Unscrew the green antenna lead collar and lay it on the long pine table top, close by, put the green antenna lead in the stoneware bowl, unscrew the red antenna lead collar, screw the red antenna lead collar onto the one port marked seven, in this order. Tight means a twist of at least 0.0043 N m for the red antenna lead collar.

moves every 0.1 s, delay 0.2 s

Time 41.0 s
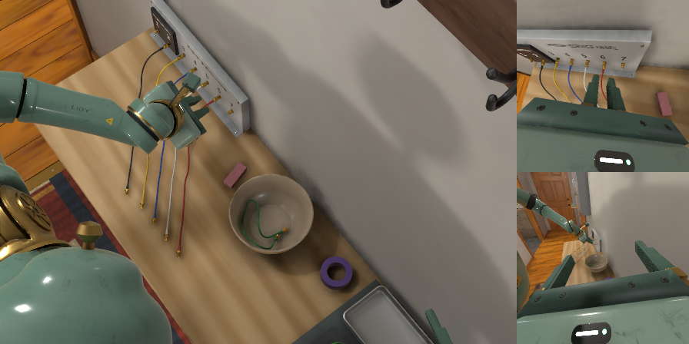C565 R542757309467506594592479534110e516791212 L472821433536572559556534424015e390744394

L503506503
hold
hold
L500501500
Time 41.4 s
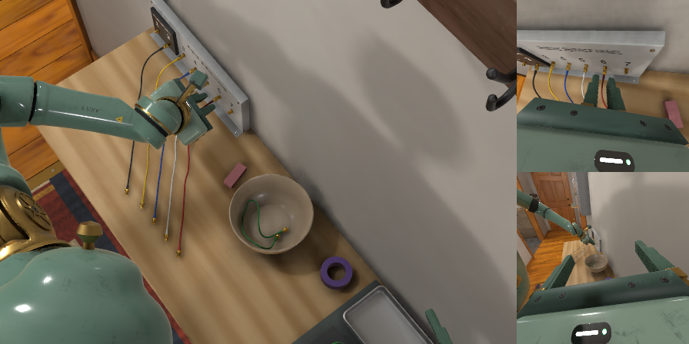C565 R542757309467506594592479534110e516791212 L475825436536572559556534425015e393749393

hold
hold
hold
L503505504500500500497
L506509508500501500500
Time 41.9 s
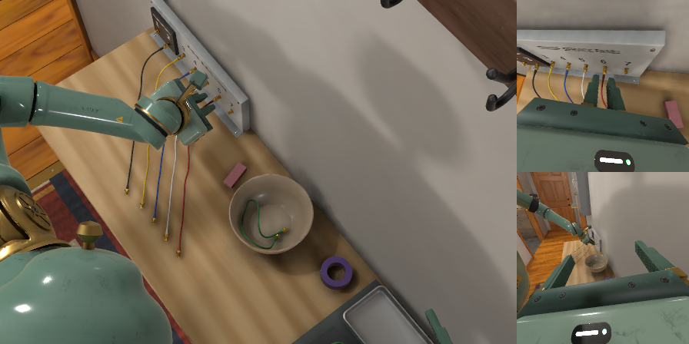C565 R542757309467506594592479534110e516791212 L475825436536572559556534425015e393749393

L507510508
L505509507
L503507505
L501504504
